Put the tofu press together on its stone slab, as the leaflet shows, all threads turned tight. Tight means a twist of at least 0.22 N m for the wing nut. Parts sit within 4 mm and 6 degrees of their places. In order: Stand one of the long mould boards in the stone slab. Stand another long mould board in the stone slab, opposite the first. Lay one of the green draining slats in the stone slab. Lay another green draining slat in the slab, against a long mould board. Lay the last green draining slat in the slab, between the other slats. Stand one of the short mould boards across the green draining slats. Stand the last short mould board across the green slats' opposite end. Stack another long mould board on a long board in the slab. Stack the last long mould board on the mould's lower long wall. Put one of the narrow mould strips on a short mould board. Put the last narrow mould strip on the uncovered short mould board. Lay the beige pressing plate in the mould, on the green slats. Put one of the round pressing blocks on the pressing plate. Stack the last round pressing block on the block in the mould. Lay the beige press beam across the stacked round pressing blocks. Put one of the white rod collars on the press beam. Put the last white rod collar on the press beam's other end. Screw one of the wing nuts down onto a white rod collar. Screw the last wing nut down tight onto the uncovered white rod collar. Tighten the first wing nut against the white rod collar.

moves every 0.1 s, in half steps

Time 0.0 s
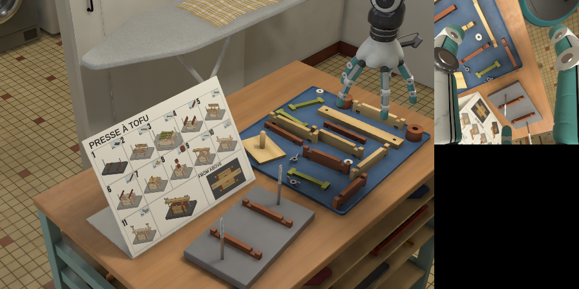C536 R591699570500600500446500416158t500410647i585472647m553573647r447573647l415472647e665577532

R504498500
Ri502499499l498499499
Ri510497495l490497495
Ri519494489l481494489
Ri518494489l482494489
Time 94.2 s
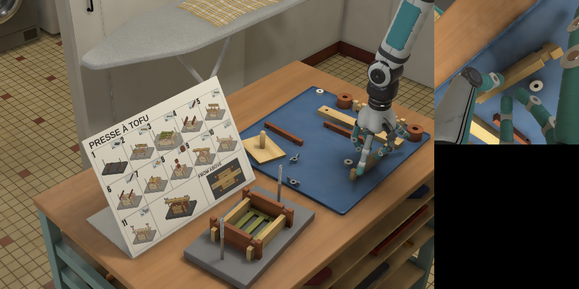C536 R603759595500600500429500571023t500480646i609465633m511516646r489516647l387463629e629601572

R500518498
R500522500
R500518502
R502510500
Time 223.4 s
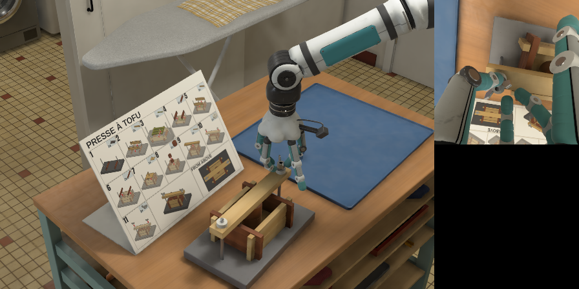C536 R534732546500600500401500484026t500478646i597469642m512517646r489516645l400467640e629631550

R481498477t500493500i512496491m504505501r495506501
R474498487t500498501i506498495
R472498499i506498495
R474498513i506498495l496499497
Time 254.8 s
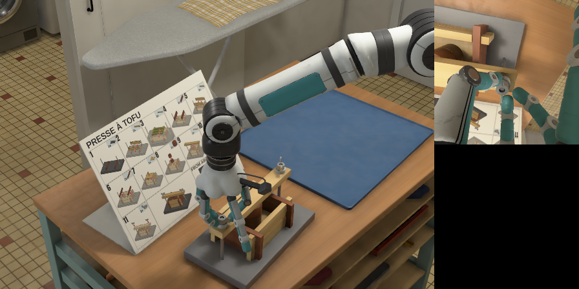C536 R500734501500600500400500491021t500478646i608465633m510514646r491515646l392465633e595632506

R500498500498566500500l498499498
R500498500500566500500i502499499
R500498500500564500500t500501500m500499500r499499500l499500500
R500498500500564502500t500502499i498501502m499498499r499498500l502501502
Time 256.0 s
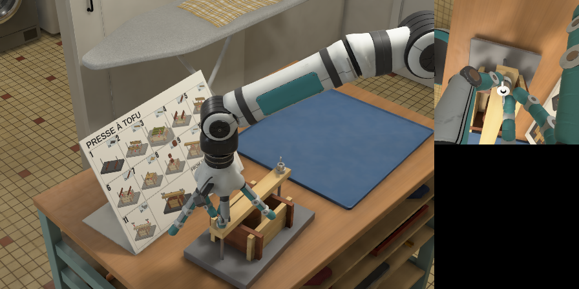C536 R499734503500600500484500599022t500479647i608465634m510514646r493517646l393465635e594634507

R502498504500566500500m501500500l495499496
R502498504500566502500t500501500l497499497
R502496504500566502500t500500501i504499497
R502496504500564502500t500502500m499500500r496496500
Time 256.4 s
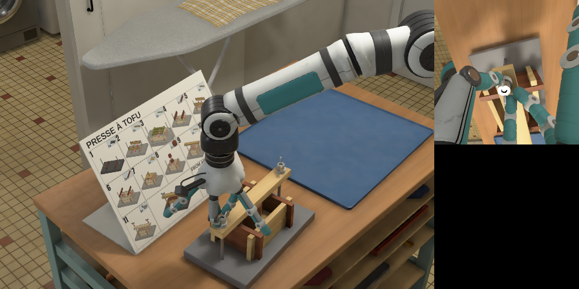C536 R499734503500600500533500594023t500478647i609465633m510514646r495518646l391465633e594633507

R502498504500548502500i503499498r495496500l499500499
R500498502500532500500m501502500r494497500
R500496502500524500500
R502496504502524502500t500501500l497499497
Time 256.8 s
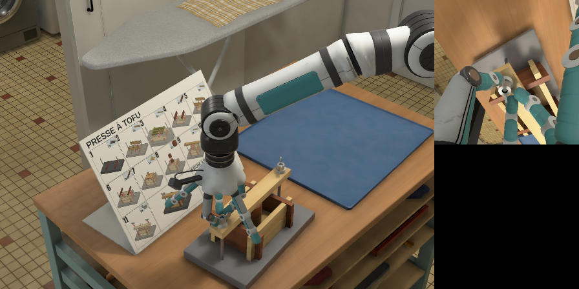C536 R499734503500600499554500584024t500479647i609465632m511515646r496519645l393465634e594633507

R504498500500498500500
R502498500i502499498r492497501
Rm499498500r494495501l496498496
Rr495496501
hold
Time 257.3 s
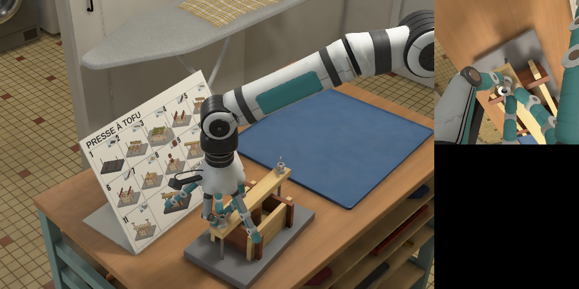C536 R499734504501600499551500586023t500478647i609464632m511514646r495518646l393465634e594633507

hold
R502498502502514502500
R502498502502530502500
R502498504500538502500m501502500r493498500
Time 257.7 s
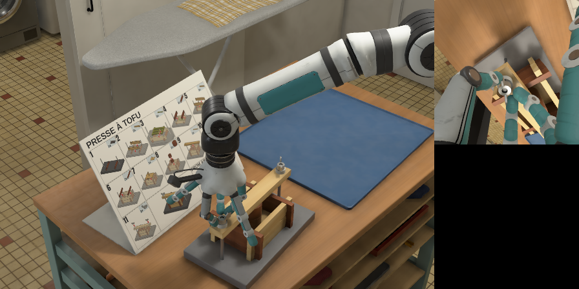C536 R499734504500600500562500578023t500478647i609464632m510514646r497519646l393465634e594633507

R502498504500540502500l496499496
R502498504502538500500
R504498504500538500500
R504498504500540500500m499498500r493495501
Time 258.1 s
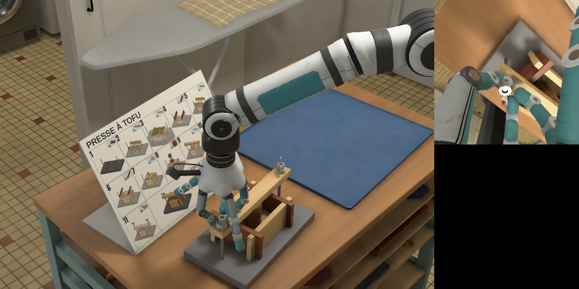C536 R500734504500600500581500558025t500478647i609464632m511515646r497520645l393465634e594633507

R504498504500540500500
R504498504502540500500
R504498504502538500500
R504498504500526500500
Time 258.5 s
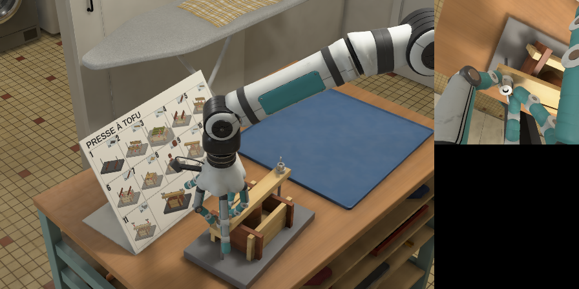C536 R500734503500600500593500536025t500477648i609464632m512513647r500521645l393465634e595632507

hold
hold
R502496510502482500500i503499497r493496502
R500490512502460500500m499502500r493497501
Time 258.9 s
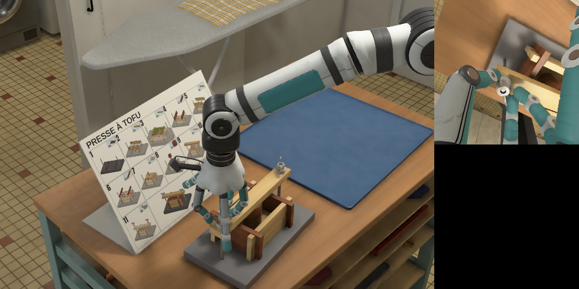C536 R499734505500600500589500545026t500474649i610464632m511513646r495520647l393465634e595632508

R504472506502468500500t500504498m501504500r495500500l495498495
R510454506502482500500t500503498i504499496m503505500r492500500
R523446521500470500500
R533452537500450500500t500501499
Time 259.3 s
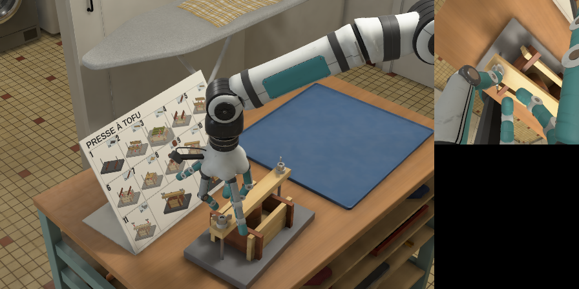C536 R502725508499600501576500566029t500477647i610464631m513518646r487519647l392464633e598627509

R540472545500436500500
R544492550500426498500l495499496
R544500552500422498500
R544500552500422500500l497499498
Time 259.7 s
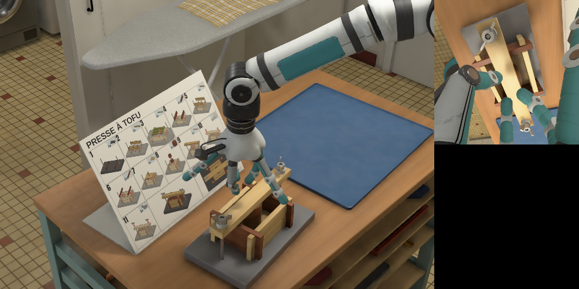C536 R511723519500600500528500596030t500477646i611464631m513518646r486519647l389464631e604619513

R546500552502424500500l497499497
R546502552502424498500
R546502552500422498500
R546502552500422500500
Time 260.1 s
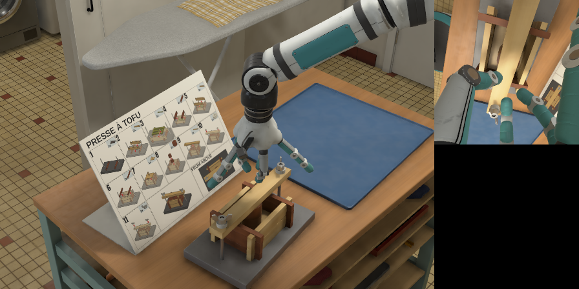C536 R521724530500600501470499595030t500477646i611464631m513518646r486519647l387463629e610613518

R546502552500422500500
R544500552500424498500
R542500549502426498500
R542502547502430500500
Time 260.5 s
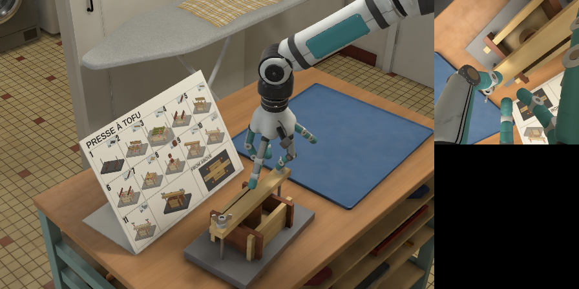C536 R530725541500600501422499563030t500477646i611464631m513518646r486519647l387463629e615609522

R537504539500440500500
R529506533500450498500
R521510525500464498500
R515512517500476500500
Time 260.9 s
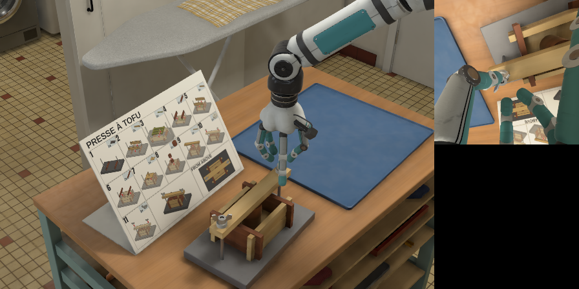C536 R535726548500600500406500535030t500477646i611464631m513518646r486519647l387463629e618608525

R510508508500488500500
hold
hold
R500506500502526500500t500501500i502499498m499499500r501498500
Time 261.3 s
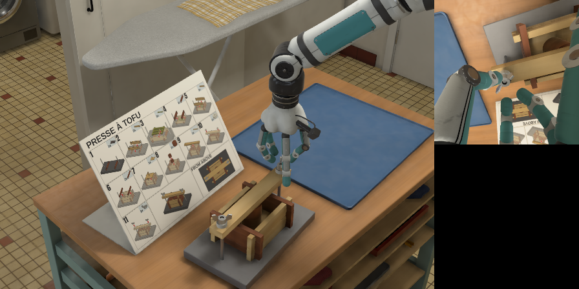C536 R536728549500600501406500533030t500477646i611464631m513518646r486519647l387463629e618608525

R496516502500546500500t500502499m499498499r502498499l501500501
R496526502500534500500t500509496i500500499m495493496r505493496l504501504
R500528502500518500500t500501500i502499498m499500500r500499500l500501500
R504516502500520502500t500505498i501500499m497496498r503496498l501501501
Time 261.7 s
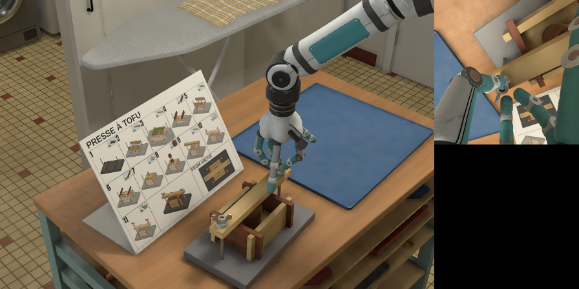C536 R535734549500600501416500555021t500482645i610464632m511515645r489515645l389464631e614611526

R504504502500530502500t500496502i503499497m502503502r498502502l498500498
R502498502500536500500t500501500m500499500r501499500l498499498
R502498502500536500500t500506497i499500500m497495498r504495497l500499500
R502498502500536500500t500509496i495502504m496494497l505501504
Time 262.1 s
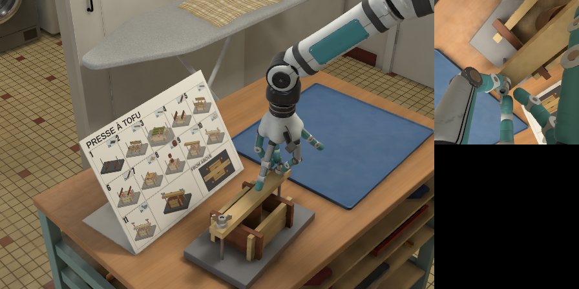C536 R535734549500600501434500575017t500482645i608465634m509513644r491514645l391464632e614611526

R502496502500536502500t500505497i494502505m498497498r502497498l507502506
R500496502500536502500t500504498i495502504m500501500l507503506
R498496502500536502500t500503499m501502501r497498500l505502504
R498496502500536502500t500503499
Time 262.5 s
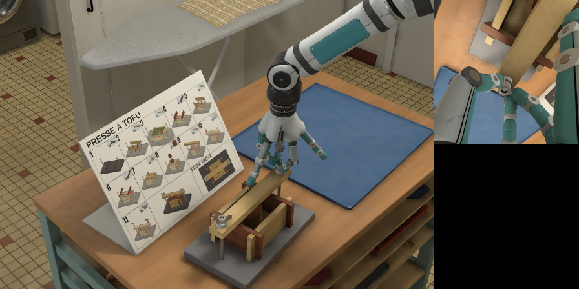C536 R535734550500600500456500590018t500481646i600468640m509512644r497516644l398467638e614611527

R498498502500538502500
R496498502500538500500i502499498m500501501
R496498502500538502500t500503499i503499498m500502501r493497501l499499499
R496498504502540502500i504498497l498499498
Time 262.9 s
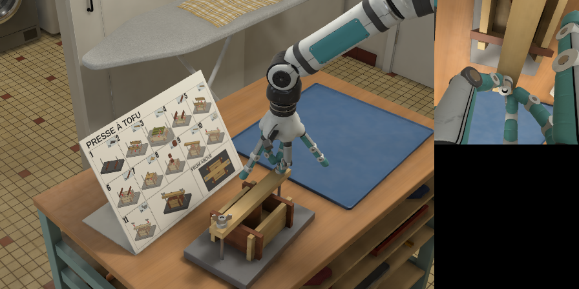C536 R535734550501600500482500598020t500480646i599468640m511513645r498517644l399467639e614611527

R496498504502540502500i506498496r492497502l497499498
R496498504500538502500t500502499i505498496m500502501
R496498504500538502500i504499496r491498502
R496498504502530502500i505499496m500502501l497499498
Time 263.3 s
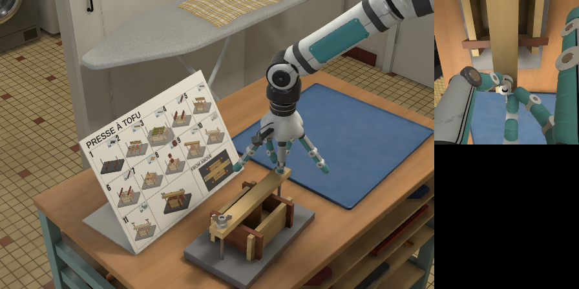C536 R535734550501600500509500600021t500479646i603466638m512514646r499517644l396466637e614611527

R496498502502520504500t500502500i505498495l496499496
R496498504500516504500t500501500i506498495l496499496
R496498504500516502500i506498495l496499496
R496498504502516502500i506498495m499501500
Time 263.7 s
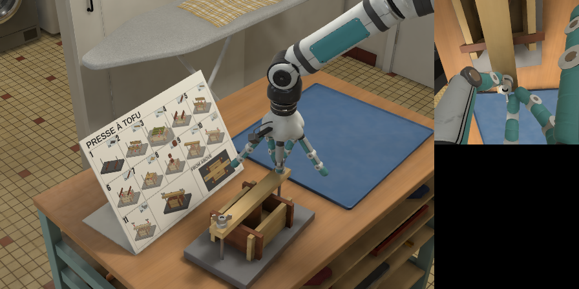C536 R536734550501600500519500598023t500479647i607465634m512515646r499518644l395466636e614611527

R496498504502516502500l494498495
R496498504500516502500i503499497r489498502
R496498504500516502500m499501500
R496498504502516502500r489498503l497499497
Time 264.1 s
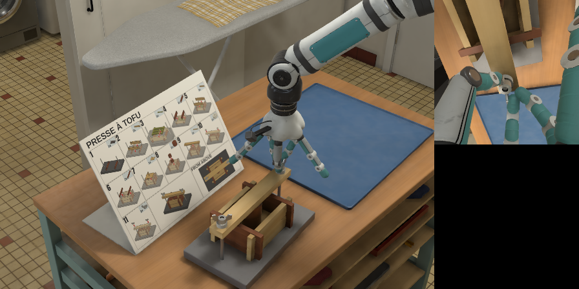C536 R536734550501600500527500596023t500479647i609464633m513515646r499518644l390464632e614611527

R496498504502514502500
R494498504502516502500i503499497
R496498504502518502500
R496498504500526502500
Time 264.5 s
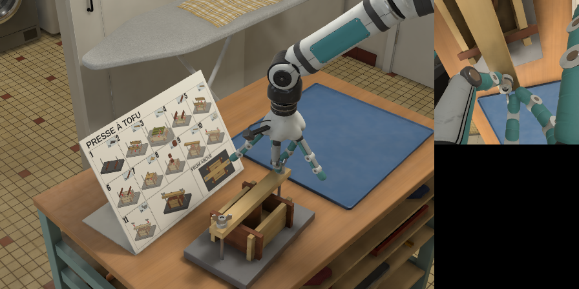C536 R536734550501600500538499593024t500479647i608465633m513515646r500519644l392465633e614611527

R496500506500536502500
R496500506502540502500
R496498506502540502500
R502500502500496500500
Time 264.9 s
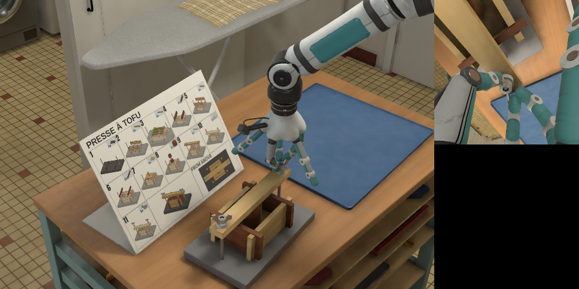C536 R536734550501600500557499582024t500479647i608465633m514516647r501519644l392465633e614611527

hold
hold
hold
hold
R500500504500518502500
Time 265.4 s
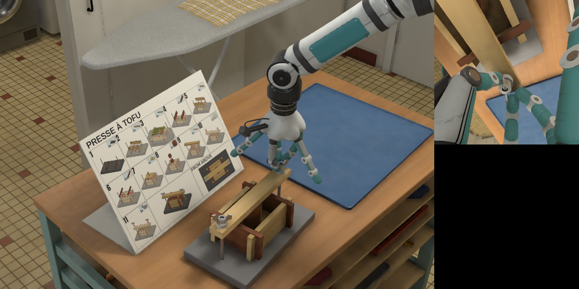C536 R536734551501600500550499587024t500478647i608465633m513516646r499518644l392465633e614611527

R498500506500532504500
R496500506502538504500
R496500508502540502500
R496500508502542502500
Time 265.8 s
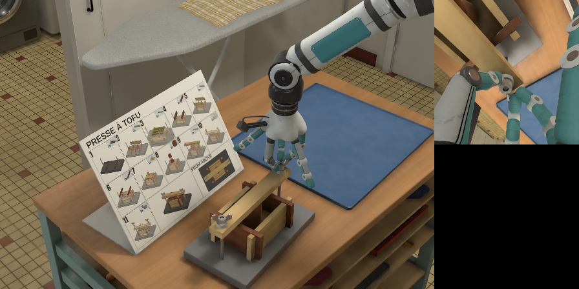C536 R536734550500600499569500573025t500478647i608465633m514516647r501519644l392465633e614611527

R496500508502540502500
R498500508502526502500
hold
hold
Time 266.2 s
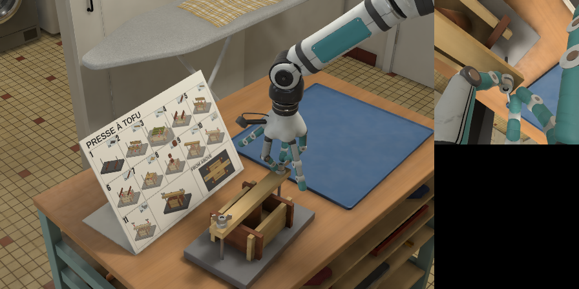C536 R536734550500600500580500561026t500478647i608465633m514516647r502519644l392465633e615611527

R492498514502482502500i504499496m498500500r489498503l496499496
R487494516502462502500t500497500m501505500r486502503
R490476514502474502500t500487500m507513501r482510503l497499498
R494452512t500482499m512517500r480515501
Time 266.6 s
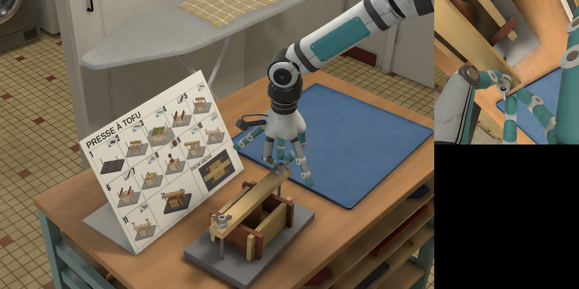C536 R535732551500600500566500575035t500472648i608465633m515520647r491522646l391465633e615611527

R508424502502504502500t500484498m511515500r484515500l496499496
R528410489500508500500t500490499r490509499l497499497
R549408480500514500500t500496500r495504500
R563418476500520500500
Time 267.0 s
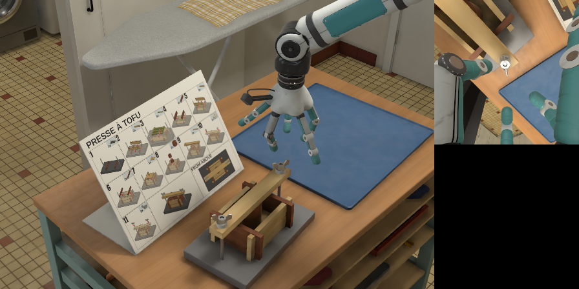C536 R538717551499600500570500572069t500457646i608465633m525534647r476534646l388464630e626602524

R565436476498520498500
R559454478498518498500
R547468484500514498500
R534476487500510498500
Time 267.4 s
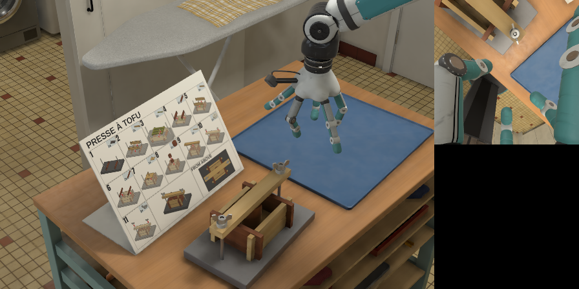C536 R552703545499600501580500560070t500457646i608465633m526535647r474535646l387464629e640594519

R520486493
hold
hold
hold
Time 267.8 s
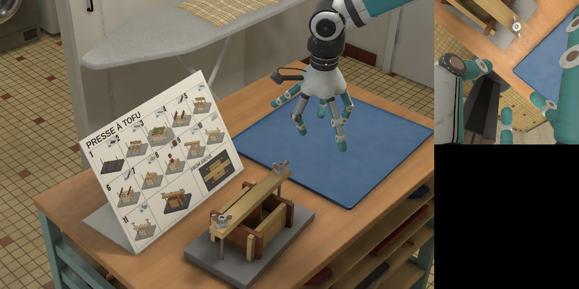C536 R554702544500600500581500558070t500457646i608465633m526535647r474535646l387464629e642593519

hold
hold
hold
hold
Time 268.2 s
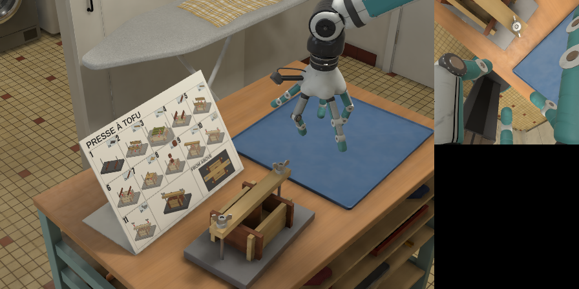C536 R554702544500600500581500558070t500457646i608465633m526535647r474535646l387464629e642593519

hold
hold
hold
hold
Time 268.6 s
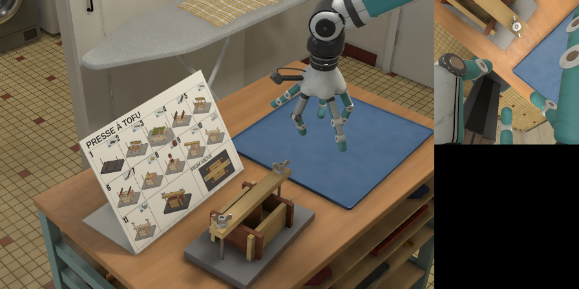C536 R554702544500600500581500558070t500457646i608465633m526535647r474535646l387464629e642593519

done
